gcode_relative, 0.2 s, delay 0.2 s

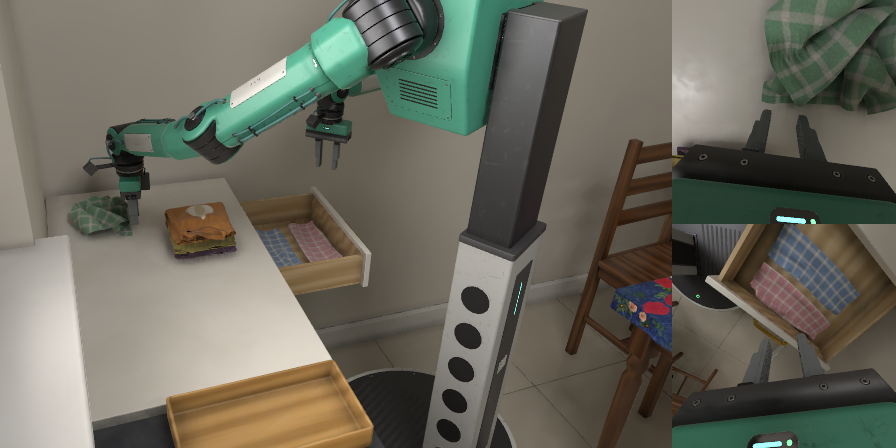R 411 -81 938, 0 0 -100, 94 33 0, 33. L 718 310 819, -1 0 -100, 76 -64 -1, 33. Base. Camera -509 1197 1633, 49 -72 -49, -80 -59 7

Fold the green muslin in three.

T2 G91 G1 X0.4 Y0.0 Z0.5
